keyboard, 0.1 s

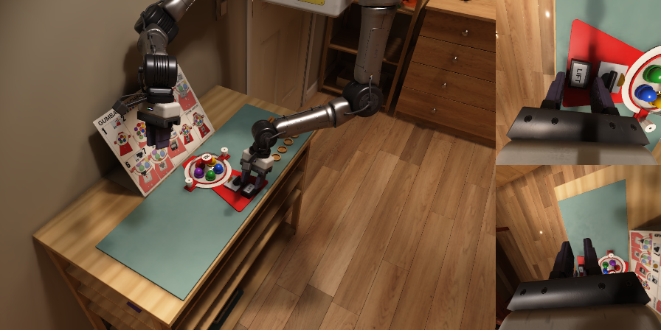R -220 623 734, -10 92 -38, -82 14 56, 20. L 17 935 901, -21 94 -27, -81 -1 59, 43. Base. Camera 999, 0 69 72, 100 0 0

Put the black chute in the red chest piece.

L> d12 r19 w3 i1
